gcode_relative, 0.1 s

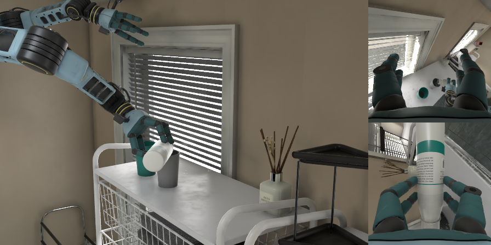R 386 -594 988, 13 -82 -55, -42 46 -78, 43, tips 19 -28 130, 19 31 131, -19 33 131, -19 -30 131. L 522 -341 1300, 52 -77 -36, -71 -63 32, 112, tips 19 66 131, 19 -66 131, -19 -66 131, -19 66 131. Camera -354 -1459 1287, 68 71 -20, 72 -69 0

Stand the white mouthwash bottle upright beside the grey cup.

T1 G91 G1 X-0.3 Y-0.6 Z0.7 A1.7 B-2.3 C0.0 S28.7
